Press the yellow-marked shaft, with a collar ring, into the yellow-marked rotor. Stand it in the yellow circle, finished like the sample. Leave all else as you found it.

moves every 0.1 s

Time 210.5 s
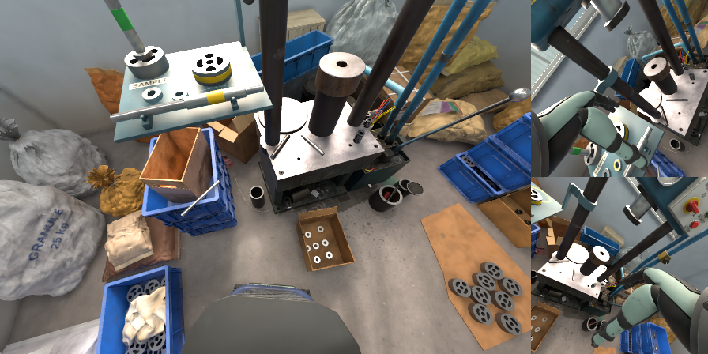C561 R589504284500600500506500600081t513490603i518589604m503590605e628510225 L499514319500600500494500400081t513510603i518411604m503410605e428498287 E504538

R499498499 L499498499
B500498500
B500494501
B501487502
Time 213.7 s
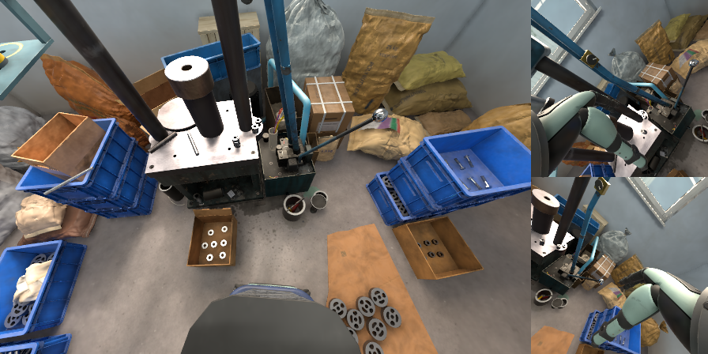C561 R589504284500600500506500600081t513490603i518589604m503590605e626510225 L498514320500600500494500400081t513510603i518411604m503410605e426498287 E504538

B501480502
B501486502
B501493501
hold
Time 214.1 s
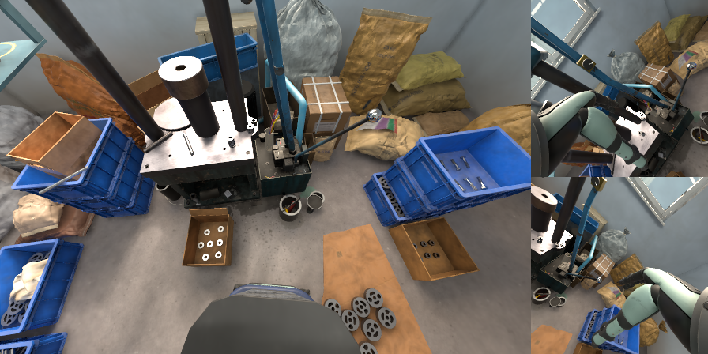C561 R589504284499600500506500600081t513490603i518589604m503590605e628510226 L498514320500600500494500400081t513510603i518411604m503410605e427498287 E504538

hold
hold
hold
hold
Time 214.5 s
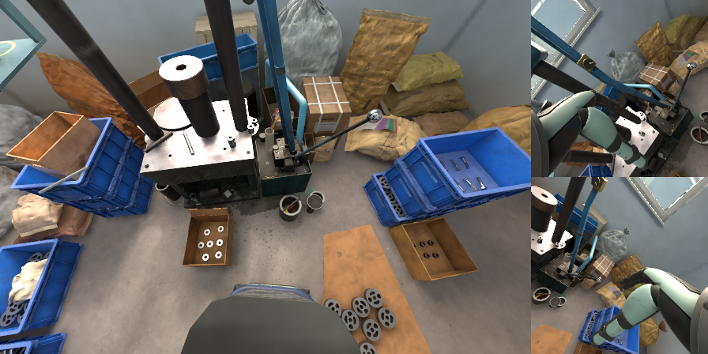C561 R589503284500600500506500600081t513490603i518589604m503590605e629510225 L499514320500600500494500400081t513510603i518411604m503410605e428498287 E504538

hold
hold
hold
R499495498 L499496498e500496498
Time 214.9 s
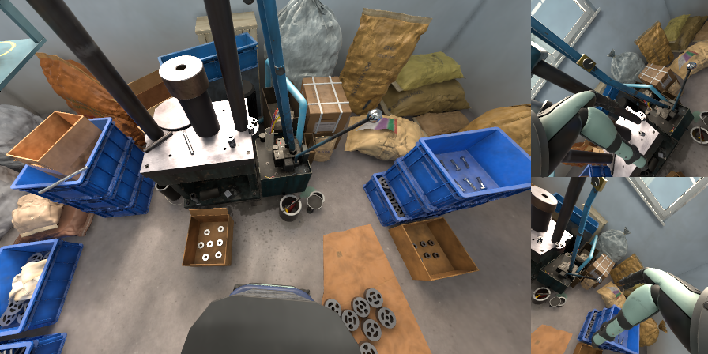C561 R589503284500600500506500600081t513490603i518589604m503590605e629510225 L499514320500600500494500400081t513510603i518411604m503410605e428498287 E504538

R499488496501500500500e500491498 L499488496501500500500e498480488
R498479494e499482496 L499478495e496466481
R498473494e499475496 L498472495e498463480
R499471496e498473496 L498471496e500466484
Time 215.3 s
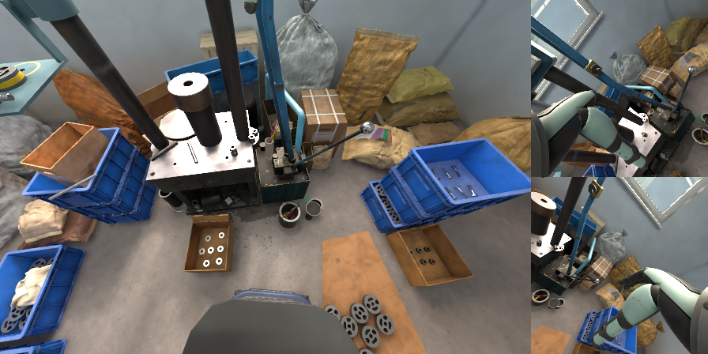C558 R590504288499600501507499600081t513490603i518589604m503590605e628513229 L499514324500600501493501400081t513510603i518411604m503410605e427495285 E504538

R499475499e499474496 L499476499e501472488
R498479501e499475494 L499480502e501475491
R499481502e499476494 L499481502e501476492
R499480501e499477496 L499482501e502477492
